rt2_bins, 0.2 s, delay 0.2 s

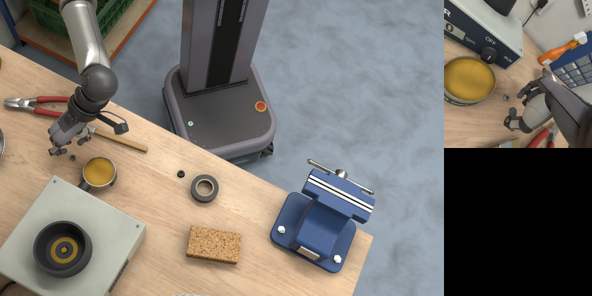R 362 -543 22, 0 0 -100, 26 -96 0, 14, tips 14 21 90, 14 58 92, 6 36 62, -9 34 56. Camera 827 -460 1002, -35 22 -91, 31 94 11

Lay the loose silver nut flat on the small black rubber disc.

0 130 127 126 128 128 128 212 128 128 128 128 128 128 128 128 128 128 128 128
